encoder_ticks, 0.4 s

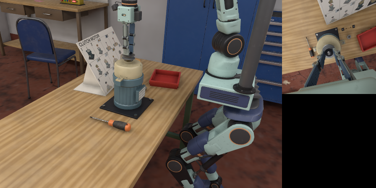R joints -40 12 -14 101 3 68 25, 421 207 283, 0 0 -100, 0 -100 0, 33. Torso joints 265. Base. Camera -41 1136 606, 35 -82 -46, -91 -41 4
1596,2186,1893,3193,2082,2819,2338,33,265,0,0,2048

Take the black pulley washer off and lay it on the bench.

1603,2201,1895,3115,2084,2883,2337,0,265,0,0,2048
